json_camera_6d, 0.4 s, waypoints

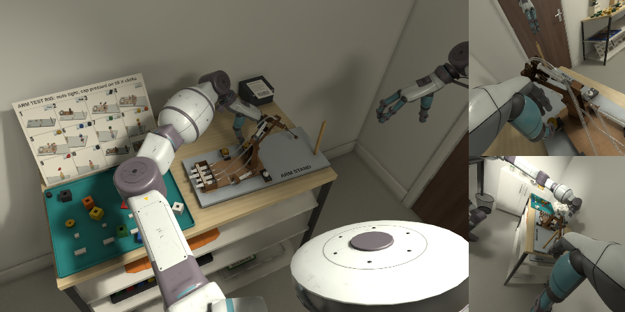R 576 -131 1209, -4 67 75, -100 -2 -4, 119, tips 21 -14 152, 30 130 154, 6 130 155. L 52 -66 1313, 0 79 61, -98 13 -16, 27, tips 22 -34 153, 33 -82 154, 9 -81 154. Base. Camera 1015, 4 -67 -75
{"right": {"position": [0.576, -0.131, 1.209], "rotation": [0.007, 0.746, -0.666, -0.999, -0.023, -0.037], "gripper": 0.119, "thumb": [0.021, -0.014, 0.152], "index": [0.030, 0.130, 0.154], "middle": [0.006, 0.130, 0.155]}, "left": {"position": [0.052, -0.066, 1.313], "rotation": [0.204, 0.599, -0.774, -0.979, 0.128, -0.159], "gripper": 0.027, "thumb": [0.022, -0.034, 0.153], "index": [0.033, -0.082, 0.154], "middle": [0.009, -0.081, 0.154]}, "base": [0.000, 0.000, 0.000]}

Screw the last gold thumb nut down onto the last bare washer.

{"right": {"position": [0.576, -0.131, 1.209], "rotation": [0.007, 0.746, -0.665, -0.999, -0.023, -0.037], "gripper": 0.119, "thumb": [0.021, -0.014, 0.152], "index": [0.030, 0.130, 0.154], "middle": [0.006, 0.130, 0.155]}, "left": {"position": [-0.077, -0.046, 1.249], "rotation": [0.176, 0.633, -0.754, -0.984, 0.107, -0.140], "gripper": 0.040, "thumb": [0.022, -0.028, 0.153], "index": [0.033, -0.088, 0.154], "middle": [0.009, -0.087, 0.154]}, "base": [0.000, 0.000, 0.000]}
